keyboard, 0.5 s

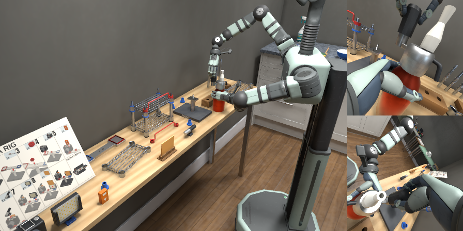R 250 659 1699, 0 100 1, -32 1 -95, 26, tips 13 19 104, 17 58 105, 3 59 105, -10 53 102. L 298 794 1731, 4 27 96, 100 1 -5, 69, tips 14 2 105, 18 -81 106, 3 -79 107, -10 -82 104. Base. Camera 914, 0 49 87, 100 -1 0

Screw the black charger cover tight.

R> a2 e57 j1 x15 thumb 0 4 -1 index 0 -2 0 middle 1 -1 -1 L> x15
